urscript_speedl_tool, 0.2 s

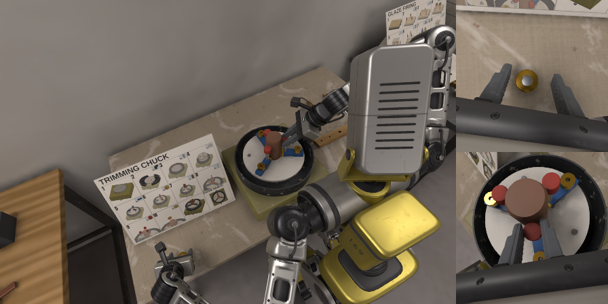R 126 663 523, -60 80 5, 8 0 100, 25. L -265 852 198, -11 81 58, 98 1 18, 58. Base. Camera 895, -10 80 59, 99 12 0

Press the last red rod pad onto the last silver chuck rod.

speedl(in_tool([0.005, 0.001, -0.009, 0.00, 0.00, 0.00]), a=5) # right
rq_move(221) # right
speedl(in_tool([0.000, 0.000, 0.000, 0.00, 0.00, 0.00]), a=5) # left
rq_move(121) # left
set_base([0.000, 0.000, 0.00])
